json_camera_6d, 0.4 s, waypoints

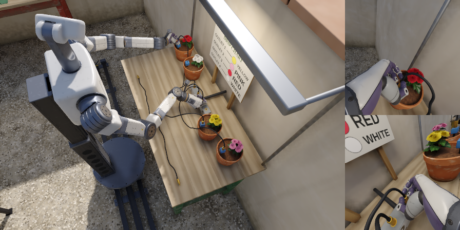R 209 -108 1474, 61 -17 77, 66 66 -37, 0, tips 18 34 106, 19 55 105, 7 43 73, -10 41 64, -21 40 58. L 51 -535 1598, 79 16 59, 19 85 -49, 0, tips 18 -35 106, 19 -57 107, 6 -43 73, -9 -41 65, -21 -39 59. Base. Camera 1285, 0 -50 -86
{"right": {"position": [0.209, -0.108, 1.474], "rotation": [0.446, -0.735, -0.511, 0.656, 0.656, -0.372], "gripper": 0.000, "thumb": [0.018, 0.034, 0.106], "index": [0.019, 0.055, 0.105], "middle": [0.007, 0.043, 0.073], "ring": [-0.010, 0.041, 0.064], "little": [-0.021, 0.040, 0.058]}, "left": {"position": [0.051, -0.535, 1.598], "rotation": [0.577, -0.506, -0.641, 0.195, 0.848, -0.493], "gripper": 0.000, "thumb": [0.018, -0.035, 0.106], "index": [0.019, -0.057, 0.107], "middle": [0.006, -0.043, 0.073], "ring": [-0.009, -0.041, 0.065], "little": [-0.021, -0.039, 0.059]}, "base": [0.000, 0.000, 0.000]}

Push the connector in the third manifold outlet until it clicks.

{"right": {"position": [0.209, -0.106, 1.475], "rotation": [0.448, -0.735, -0.508, 0.654, 0.657, -0.374], "gripper": 0.015, "thumb": [0.017, 0.026, 0.107], "index": [0.017, 0.068, 0.108], "middle": [0.006, 0.043, 0.074], "ring": [-0.010, 0.041, 0.066], "little": [-0.021, 0.040, 0.059]}, "left": {"position": [0.050, -0.534, 1.600], "rotation": [0.579, -0.507, -0.639, 0.195, 0.847, -0.495], "gripper": 0.016, "thumb": [0.017, -0.024, 0.107], "index": [0.017, -0.068, 0.107], "middle": [0.006, -0.043, 0.073], "ring": [-0.010, -0.041, 0.065], "little": [-0.021, -0.039, 0.059]}, "base": [0.000, 0.000, 0.000]}
